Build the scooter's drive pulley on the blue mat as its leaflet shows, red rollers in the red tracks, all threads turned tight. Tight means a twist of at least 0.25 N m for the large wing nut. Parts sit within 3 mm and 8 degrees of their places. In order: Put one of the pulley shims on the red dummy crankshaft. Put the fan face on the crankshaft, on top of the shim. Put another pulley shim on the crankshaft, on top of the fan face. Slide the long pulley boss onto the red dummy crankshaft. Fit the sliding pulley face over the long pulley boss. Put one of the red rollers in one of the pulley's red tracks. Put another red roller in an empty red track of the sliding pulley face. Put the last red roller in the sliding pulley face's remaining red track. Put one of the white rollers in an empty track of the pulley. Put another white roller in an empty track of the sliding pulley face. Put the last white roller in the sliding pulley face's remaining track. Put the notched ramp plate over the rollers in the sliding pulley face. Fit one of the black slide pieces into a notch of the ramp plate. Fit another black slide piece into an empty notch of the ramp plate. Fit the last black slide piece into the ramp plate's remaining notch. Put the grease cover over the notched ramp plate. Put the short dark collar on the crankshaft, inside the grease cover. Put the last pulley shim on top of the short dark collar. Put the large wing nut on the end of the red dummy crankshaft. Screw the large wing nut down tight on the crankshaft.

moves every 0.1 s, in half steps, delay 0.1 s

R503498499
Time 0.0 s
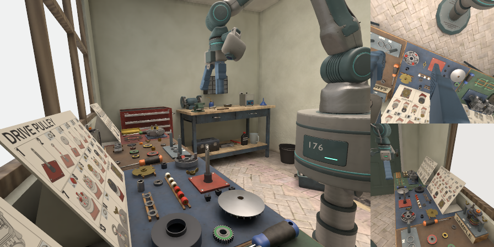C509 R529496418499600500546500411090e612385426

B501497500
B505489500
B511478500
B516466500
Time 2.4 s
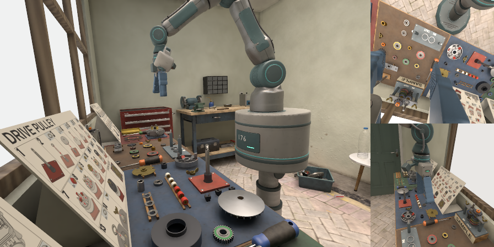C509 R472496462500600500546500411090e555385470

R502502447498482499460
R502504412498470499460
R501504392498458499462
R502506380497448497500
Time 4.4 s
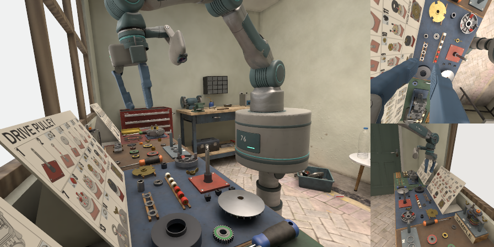C509 R472502370511599504592488536031e537412424

hold
hold
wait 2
R502496505
R501494507
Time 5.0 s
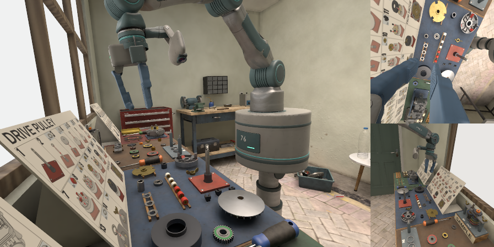C509 R472502370511599504592489536031e537412425

R502494505
hold
hold
hold
hold
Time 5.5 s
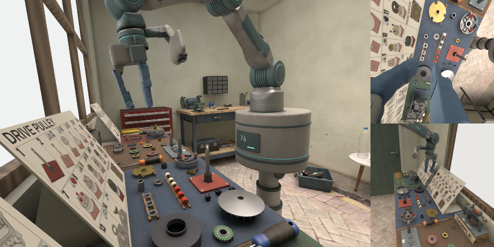C509 R472502370511599504593489536031e537411425

hold
R501502503
R501512503e495522496
R501526503e495538496
R503542503e495550496
R503552503e495554496
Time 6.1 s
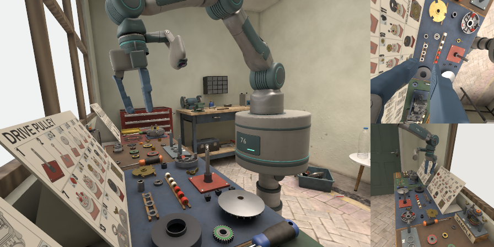C509 R472507370511599504593489536031e537416425

R503554503e493556495
R501546503e495554496
R501540503e495552496
R501540503e495552496
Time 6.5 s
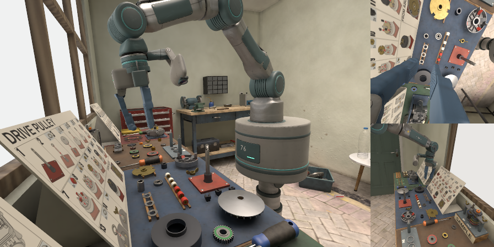C509 R472517370511599504593489536031e537424425

R501542503e495552496
R501540503e495550496
R501538503e497548497
R503536503e496548498
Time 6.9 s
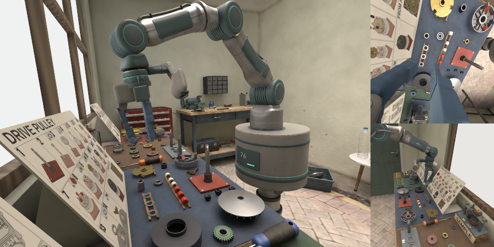C509 R472526371511599504593489536031e537433425

R503528503e498548499
R501516503
hold
hold
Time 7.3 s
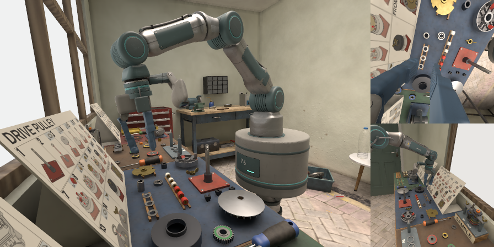C509 R472531371511599504593489536031e537440425

hold
hold
hold
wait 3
R506520492
